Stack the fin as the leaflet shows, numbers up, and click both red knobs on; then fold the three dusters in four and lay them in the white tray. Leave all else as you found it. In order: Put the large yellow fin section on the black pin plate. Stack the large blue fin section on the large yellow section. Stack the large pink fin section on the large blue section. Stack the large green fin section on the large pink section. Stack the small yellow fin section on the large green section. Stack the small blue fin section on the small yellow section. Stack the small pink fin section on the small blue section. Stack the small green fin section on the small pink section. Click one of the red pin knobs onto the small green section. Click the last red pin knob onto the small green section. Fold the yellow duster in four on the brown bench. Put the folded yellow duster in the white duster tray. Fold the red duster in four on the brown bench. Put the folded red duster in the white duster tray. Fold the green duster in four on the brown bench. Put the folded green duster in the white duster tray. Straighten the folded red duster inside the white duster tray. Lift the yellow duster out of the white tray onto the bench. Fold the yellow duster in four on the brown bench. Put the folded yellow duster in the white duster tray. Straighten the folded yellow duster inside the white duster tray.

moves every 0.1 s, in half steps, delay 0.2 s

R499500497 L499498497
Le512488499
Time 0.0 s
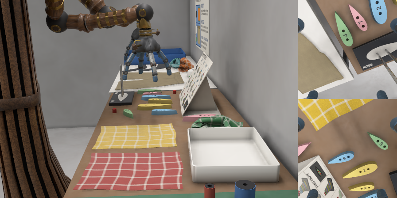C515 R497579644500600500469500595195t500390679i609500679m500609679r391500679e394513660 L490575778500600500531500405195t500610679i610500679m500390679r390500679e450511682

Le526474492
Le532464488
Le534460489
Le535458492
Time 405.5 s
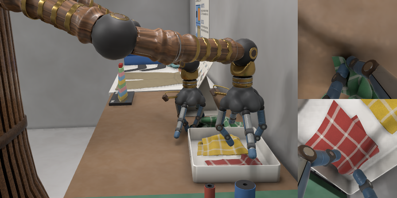C515 R570609502500600500600500495040t500470679i646500657m500530679r354500658e478519454 L541629594500600500413500549000t500512683i638500664m500493682r360500662e477528672

Li495500503r508500505
Li496500503r508500505
Li498500501r508500505
Lr508500505
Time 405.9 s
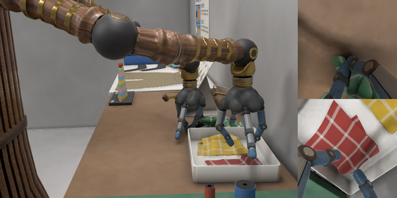C515 R570609502500600500600500495040t500470679i646500657m500530679r354500658e478519454 L541629594500600500413500549000t500512683i629500671m499494682r369500669e477528672

Lr509500505
Li503500498r509500504
Lr507500503
hold
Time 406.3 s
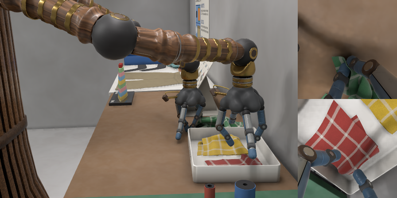C515 R570609502500600500600500495040t500470679i646500657m500530679r354500658e478519454 L541629594500600500413500549000t500512683i625500674m499494682r379500674e477528672

hold
hold
Lr501500501
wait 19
Lm501542470
hold
hold
hold
hold
hold
hold
hold
hold
hold
hold
L498498502
L496494502
L496486502
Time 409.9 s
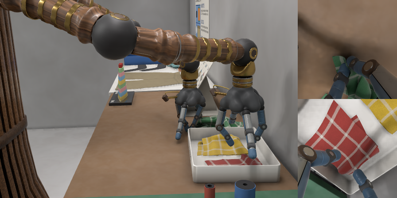C515 R570609502500600500600500495040t500470679i646500657m500530679r354500658e478519454 L541629594500600500413500549000t500512682i626500673m499494682r384500677e477528672

L496480502
L492474501e506486504
L488470503500502500500e505482508
L485468507500506500500
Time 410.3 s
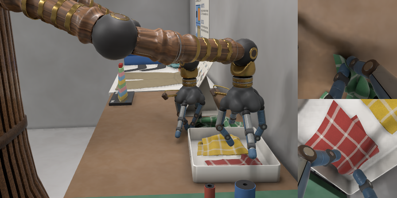C515 R570609502500600500600500495040t500470679i646500657m500530679r354500658e478519454 L540627595500600500413500549000t500511682i626500673m499494682r384500677e476527673

L479468511500508500500
L475468514500510500500
L473470516500512500500
L471472516502514500500
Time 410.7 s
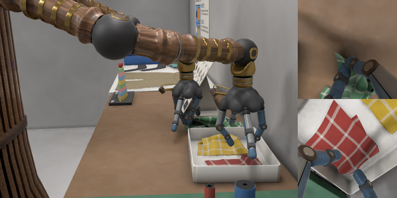C515 R570609502500600500600500495040t500470679i646500657m500530679r354500658e478519454 L537620596500600500415500553000t500511682i626500673m499494682r384500677e476523677

L467474518502514500500
L467476518500514502500
L467476520500516502500e490480525
L467476520500516502500e492478524
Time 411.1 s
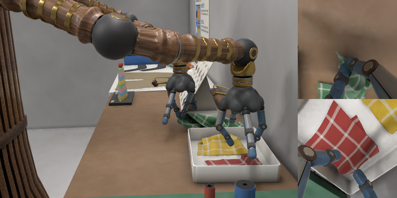C515 R570609502500600500600500495040t500470679i646500657m500530679r354500658e478519454 L531614600501600500421501561000t500511682i626500673m498494682r384500677e473520684

L467478520500516500500
L467480518500516500500
L465482520500516502500
L464484522500516502500
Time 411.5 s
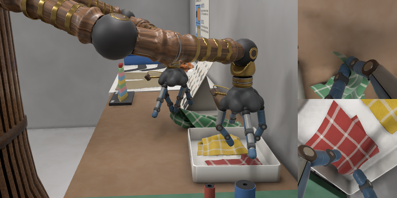C515 R570609502500600500600500495040t500470679i646500657m500530679r354500658e478519454 L524609605501600500429501571000t500511682i626500673m498494682r384500677e469516691

L464486522500516500500
L462488522500516500500
L462490522502516502500e487482521
L462492524502516502500e487480521
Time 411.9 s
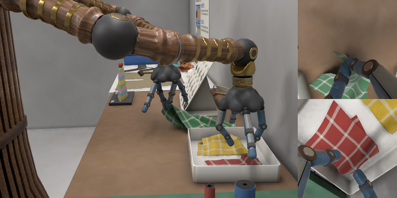C515 R570609502500600500600500495040t500470679i646500657m500530679r354500658e478519454 L516606610501600500439501579000t500511682i626500673m498494682r384500677e464513698

L462492524500516500500e480484523
L462492524500518500500
L460492523500518502500
L460492521500516502500
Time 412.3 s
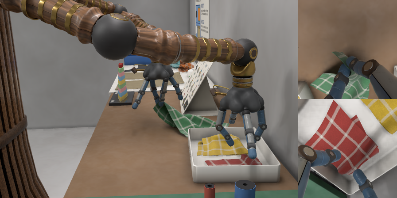C515 R570609502500600500600500495040t500470679i646500657m500530679r354500658e478519454 L508604615501600500449501586000t500511682i626500673m498493682r384500677e459509704

L462492522500516502500
L467492520500514500500
L471494516500512500500
L475496512502510502500
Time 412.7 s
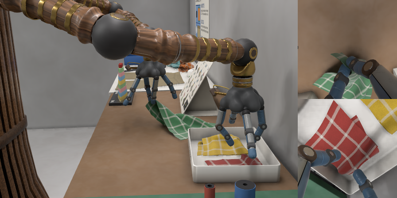C515 R570609502500600500600500495040t500470679i646500657m500530679r354500658e478519454 L500603620500600499461501592000t500511682i626500673m498493682r384500677e453505710

L481496509502508502500
L488496505
L492496503500502500500
L496496502500502500500
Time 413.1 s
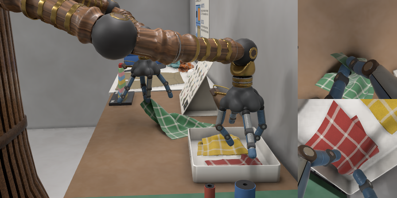C515 R570609502500600500600500495040t500470679i646500657m500530679r354500658e478519455 L495602623500600500469500595000t500511682i626500673m498493682r384500677e449503713

hold
hold
hold
hold
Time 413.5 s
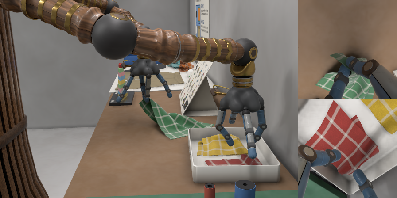C515 R570609502500600500600500495040t500470679i646500657m500530679r354500658e478519455 L494601624500600500470500595000t500510682i627500673m498493682r384500677e449502714

hold
L496498498
hold
L498498498
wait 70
R494498500500498500500t500495500m500505500
R492498503500496500500
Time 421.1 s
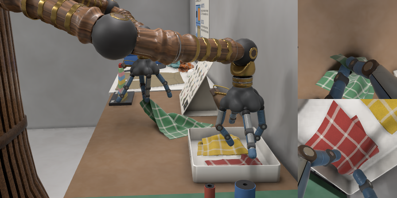C515 R570609502500600500600500495040t500470679i646500657m500530679r354500658e478519455 L494601624500600500470500595000t500510682i627500673m498493683r384500677e449502714

R487496509500492500500
R481494515500488500500
R475494518500484500500
R470492522500478500500e500496496
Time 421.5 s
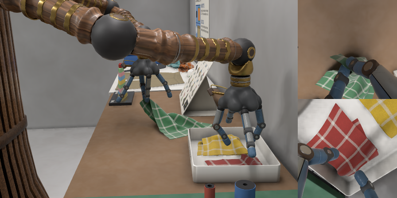C515 R568608504500600500600500500049t500465679i646500657m500534679r354500658e478519454 L494601624500600500470500595000t500510682i627500673m498493683r384500677e449502714

R464492528500474500500e500494496
R462490533502472502500
R459490537502470502500
R457490537500470500500
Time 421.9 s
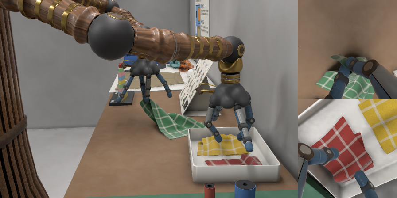C515 R561607510500600500598500518050t500465679i646500657m500534679r354500658e477518451 L494601624500600500470500595000t500510681i627500673m498493683r384500677e449502714

R458490535500470500500
R458490535500468502500t500498500m500502500
R460492535500468502500t500495500m500505500e506494504
R461494537502470500500e508492505
